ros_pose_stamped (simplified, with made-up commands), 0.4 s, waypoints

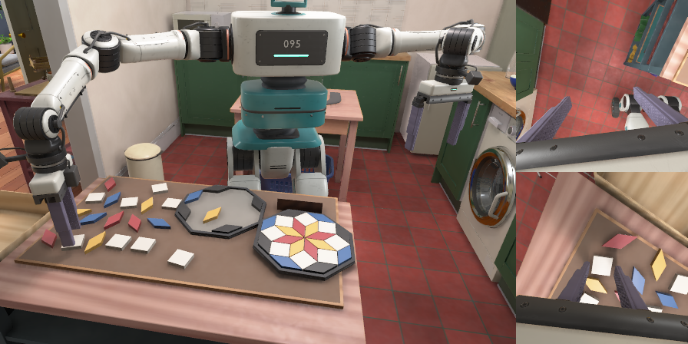R 509 -549 42, 0 1 -100, -99 -13 -1, 51. L 350 360 166, 0 0 -100, 20 -98 0, 128. Base. Camera 1180 -199 545, -88 9 -48, 10 100 1
right_pose: {position: {x: 0.5087, y: -0.5494, z: 0.0424}, orientation: {x: -0.752, y: 0.659, z: 0.002, w: 0.005}}
right_gripper: {position: 0.0507}
left_pose: {position: {x: 0.3499, y: 0.3599, z: 0.1665}, orientation: {x: 0.995, y: 0.100, z: 0.000, w: 0.002}}
left_gripper: {position: 0.1280}
base: {forward: 0.0000, left: 0.0000, turn_left: 0.000}

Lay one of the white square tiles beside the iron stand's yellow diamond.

right_pose: {position: {x: 0.5101, y: -0.5514, z: 0.0266}, orientation: {x: -0.751, y: 0.660, z: 0.000, w: 0.004}}
left_pose: {position: {x: 0.3502, y: 0.3598, z: 0.1664}, orientation: {x: 0.995, y: 0.100, z: 0.000, w: 0.002}}
base: {forward: -0.0002, left: 0.0000, turn_left: 0.000}
